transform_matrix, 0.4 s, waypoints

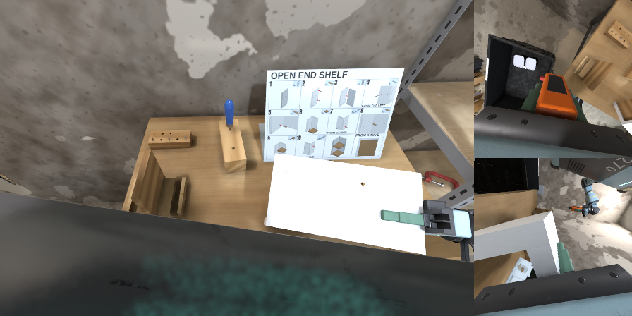R 319 -277 179, 2 100 -3, -35 4 93, 18. L 249 504 382, 0 1 -100, 49 -87 -1, 42. Base. Head 9 53. Camera 95 11 627, 59 9 -80, 15 -99 0
right matrix: -0.935 -0.354 0.018 0.319 0.005 0.038 0.999 -0.277 -0.355 0.934 -0.034 0.179; gripper: 0.018
left matrix: 0.872 0.490 -0.002 0.249 0.490 -0.872 0.014 0.504 0.005 -0.013 -1.000 0.382; gripper: 0.042
base: 0.000 0.000 0.000
head: 0.149 0.929

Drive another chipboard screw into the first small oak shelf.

right matrix: -0.784 -0.620 0.016 0.301 0.017 0.004 1.000 -0.275 -0.620 0.784 0.007 0.176; gripper: 0.000
left matrix: 0.872 0.490 -0.002 0.249 0.490 -0.872 0.014 0.504 0.005 -0.013 -1.000 0.383; gripper: 0.032
